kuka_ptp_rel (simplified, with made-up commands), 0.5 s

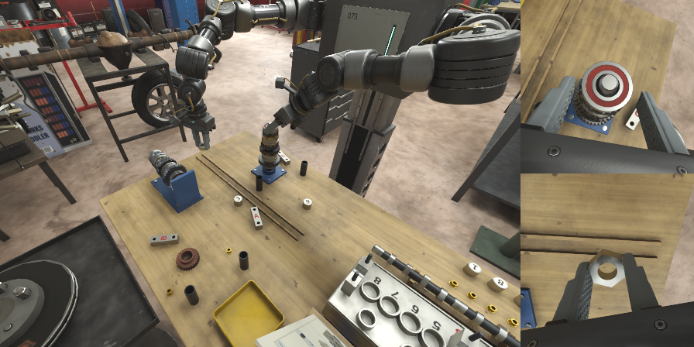R joints 93 22 -116 66 -68 12 -63, 631 -270 113, 0 0 -100, 31 -95 1, 31. L joints 95 17 -105 114 -35 -12 -78, 462 -71 214, 11 -64 -76, -98 -18 0, 64. Torso joints 843. Base. Camera 958 410 618, -50 -55 -67, -74 67 0

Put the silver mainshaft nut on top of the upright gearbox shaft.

R: PTP_REL {A1 9.98, A2 -0.89, A3 2.95, A4 26.77, A5 -2.35, A6 -0.64, A7 -16.28}
R: GRIP(19.8)
L: PTP_REL {A1 1.47, A2 16.37, A3 -2.35, A4 3.69, A5 1.04, A6 5.53, A7 -7.47}
